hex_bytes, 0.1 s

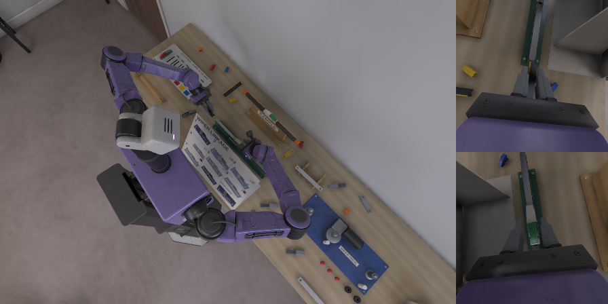R 58 1229 437, -43 77 48, 75 0 66, 36. L -113 1230 626, 43 77 -48, -75 0 -66, 19. Base. Camera 2102, -1 95 31, 100 1 0

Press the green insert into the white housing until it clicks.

8008008008008008009E2800800800800800800FFF800800800
